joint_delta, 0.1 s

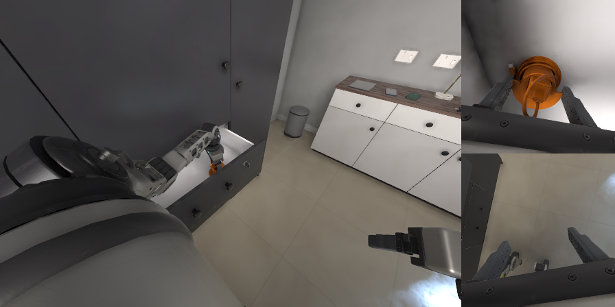R joints 113 43 -111 134 75 -65 -109, 376 -97 319, 37 17 -91, 42 -91 0, 94. L joints 24 36 0 58 -144 86 143, 441 491 47, 4 -5 -100, 32 95 -3, 78. Torso joints 444. Base. Head 44 42. Camera 100 58 624, 53 52 -67, 70 -72 0

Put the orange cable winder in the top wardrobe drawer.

L498495512504488501567490 B500500500 E499500
